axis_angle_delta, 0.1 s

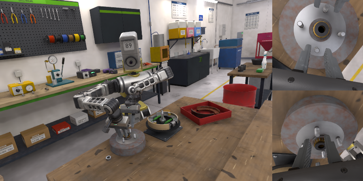R 470 -288 96, -24 24 -94, -71 -70 0, 28. L 401 -219 97, 24 -25 -94, -72 -70 0, 28. Base. Camera 1226 -518 567, -88 39 -28, 43 90 -10

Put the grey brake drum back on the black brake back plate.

right position: 0.0 -0.1 -0.8; rotation: 0.00 0.00 -1.00 0.5
left position: 0.2 -0.1 -0.8; rotation: 0.00 0.00 -1.00 0.5
base: 0.0 0.0 0.0
